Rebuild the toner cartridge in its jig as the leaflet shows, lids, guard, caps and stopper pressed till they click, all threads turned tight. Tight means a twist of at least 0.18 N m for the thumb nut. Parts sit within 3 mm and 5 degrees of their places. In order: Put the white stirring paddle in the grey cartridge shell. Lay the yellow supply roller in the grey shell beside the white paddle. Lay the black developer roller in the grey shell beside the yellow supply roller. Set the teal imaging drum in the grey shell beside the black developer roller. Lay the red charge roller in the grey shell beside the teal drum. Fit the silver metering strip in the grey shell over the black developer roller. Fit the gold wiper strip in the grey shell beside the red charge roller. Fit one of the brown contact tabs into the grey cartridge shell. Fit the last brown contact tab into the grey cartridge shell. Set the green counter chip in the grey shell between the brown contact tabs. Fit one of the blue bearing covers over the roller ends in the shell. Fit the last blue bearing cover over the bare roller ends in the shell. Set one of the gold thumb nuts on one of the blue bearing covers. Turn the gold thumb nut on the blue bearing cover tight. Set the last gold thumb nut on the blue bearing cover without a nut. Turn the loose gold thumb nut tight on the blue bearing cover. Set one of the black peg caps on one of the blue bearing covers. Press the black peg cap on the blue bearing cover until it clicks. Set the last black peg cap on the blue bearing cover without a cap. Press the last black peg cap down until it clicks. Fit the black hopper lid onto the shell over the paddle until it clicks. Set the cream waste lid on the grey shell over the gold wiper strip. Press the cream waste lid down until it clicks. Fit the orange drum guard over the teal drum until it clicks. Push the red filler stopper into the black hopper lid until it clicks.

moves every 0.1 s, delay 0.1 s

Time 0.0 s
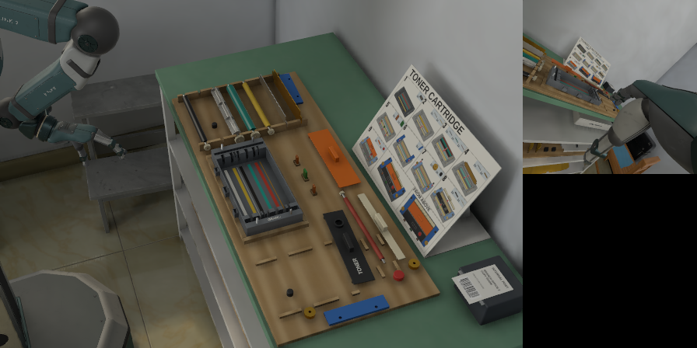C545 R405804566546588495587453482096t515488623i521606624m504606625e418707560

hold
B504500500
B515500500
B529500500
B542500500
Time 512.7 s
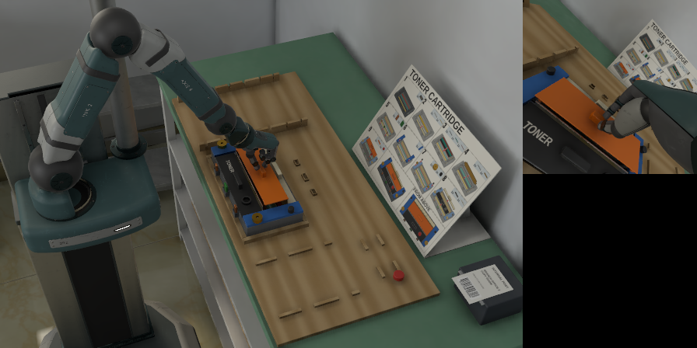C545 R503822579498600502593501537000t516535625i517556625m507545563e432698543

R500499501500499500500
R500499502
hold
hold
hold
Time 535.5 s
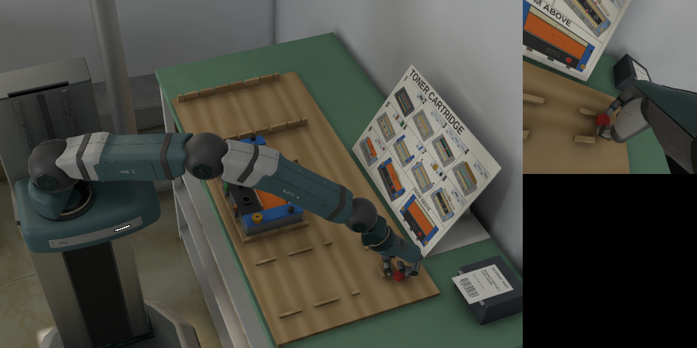C545 R585840506500600500599500489013t515527624i515567625m506544574e475754515

Rt500502499i500496499
Rt502511496i502488496m500500498
Rt502520493i503481493m500500497
Rt502522493i503480493m500500497
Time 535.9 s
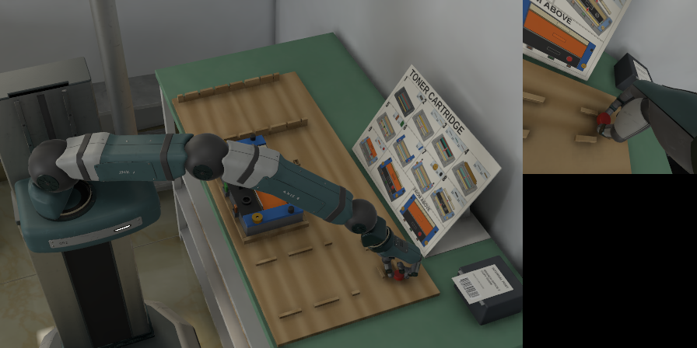C545 R585842506500600500599500489009t515530624i516564625m507544573e475754515

R500500500t502522493i503480493m500500497
Rm500500497
Rm500500497
Rm500500497
hold
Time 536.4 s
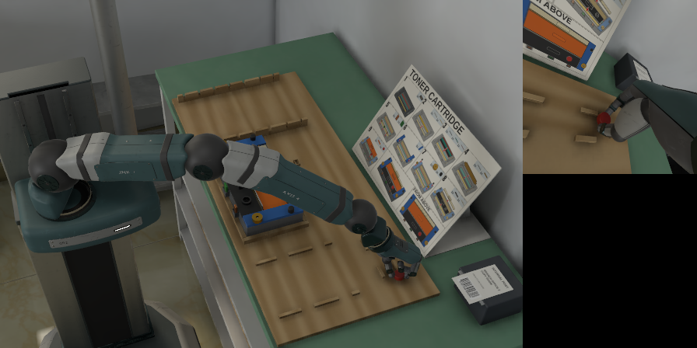C545 R585842506500600500599500489008t515531624i516564625m507544568e475755515

Rm500500497
hold
R500499500m500500497
R500495500
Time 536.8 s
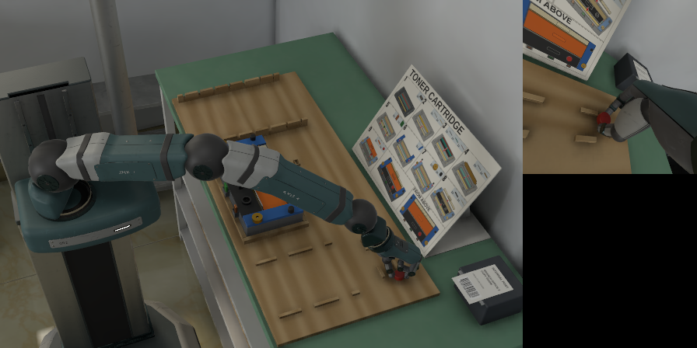C545 R585841506500600500599500489008t515531624i516564625m507544565e475755515

R499490501
R492486504m500501499
R483486509500499500500
R470488517500498500500
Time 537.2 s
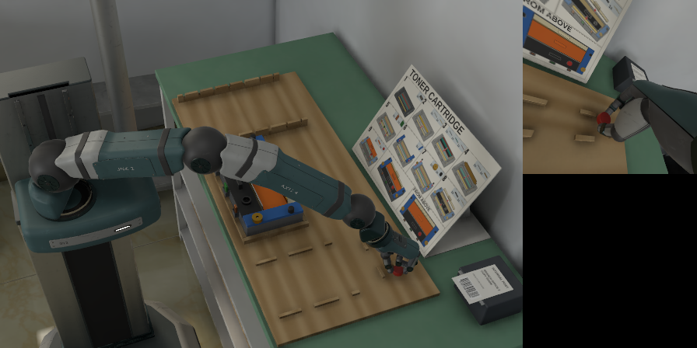C545 R583837507500600500599500489008t515531624i516564625m507544563e474750515

R459489523500497500500
R454490526500496500500
R454491527500496501500
R454491526500496501500
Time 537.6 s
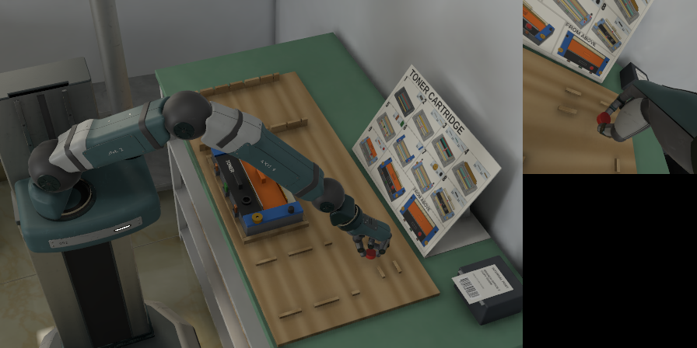C545 R565833517501600499600499494008t515531624i516564625m507545563e467730519

R454491527500496501500
R454491527500496501500
R454491527500495501500
R454491527500495501500
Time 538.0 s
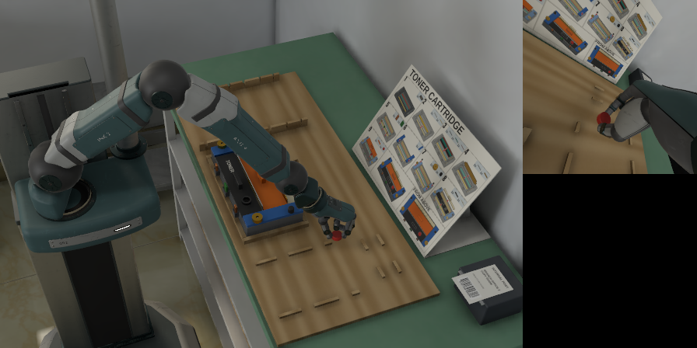C545 R546829528501600500600499500008t515531624i516564625m507545563e456715524

R454491528500495501500
R454491528500494501500
R454491528500494501500
R454491528500493502500
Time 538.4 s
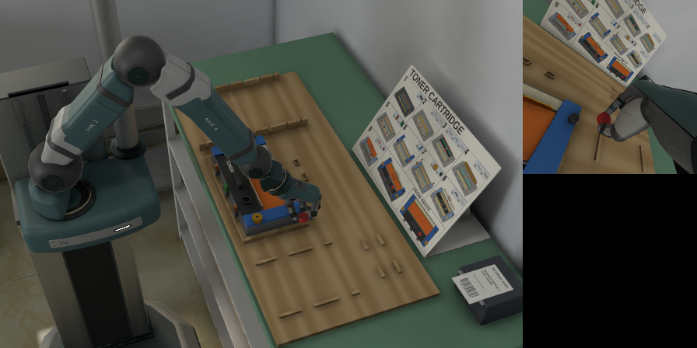C545 R526825539501600499600499508008t515531624i516564625m507545563e445704528

R454491528500493501500
R454492528500492501500
R455493528500492501500
R457497527500492501500
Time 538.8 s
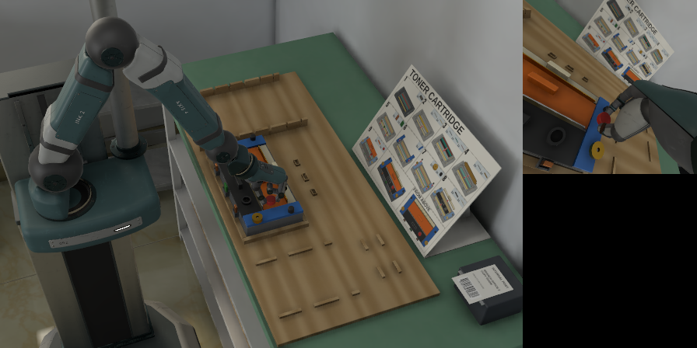C545 R506821550501600499598499519008t515531624i516564625m507545563e432696532

R462503525500492501500
R477512517
R492517508
R499513503
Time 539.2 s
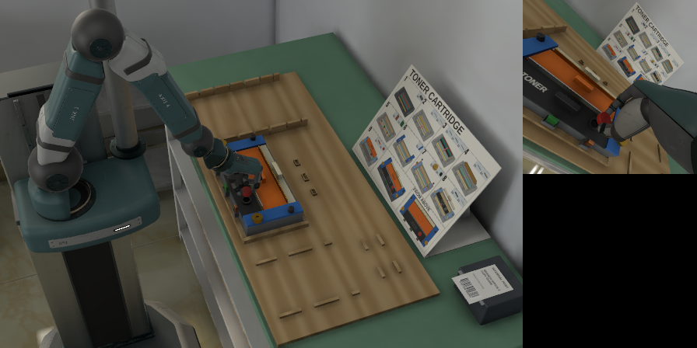C545 R493824557501600499596500528008t515531624i516564625m507545563e426693534

R500505502500500500500t504521493
R499500501
hold
hold
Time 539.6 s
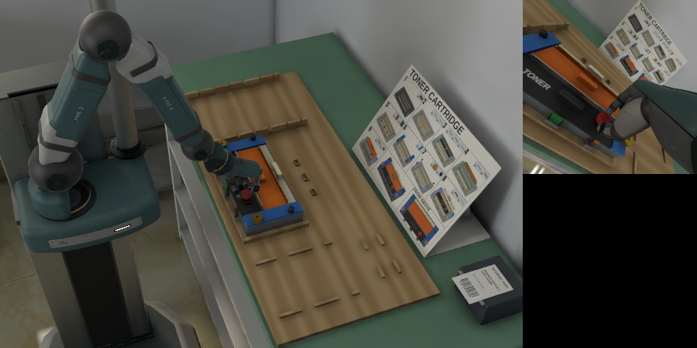C545 R493826558500600500596500528008t516531624i516564625m507545563e429694535

R501501499502503502500
R501503498503506503500
R501504498
R500504499501502500500
